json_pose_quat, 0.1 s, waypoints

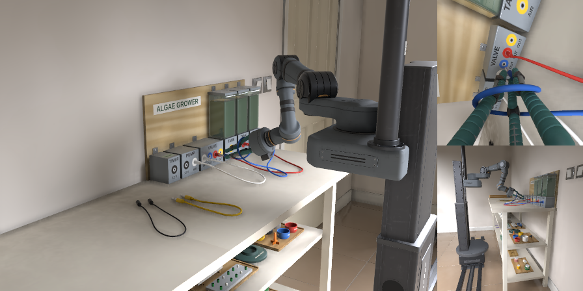R 644 -197 932, 90 0 -43, -21 -88 -44, 16. Base. Camera -342 1322 1414, 55 -80 -24, -83 -56 -1
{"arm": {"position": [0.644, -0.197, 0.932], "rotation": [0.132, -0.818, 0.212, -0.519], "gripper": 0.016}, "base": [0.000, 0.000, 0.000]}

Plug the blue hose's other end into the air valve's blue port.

{"arm": {"position": [0.660, -0.193, 0.923], "rotation": [0.136, -0.809, 0.222, -0.527], "gripper": 0.000}, "base": [0.000, -0.001, 0.000]}
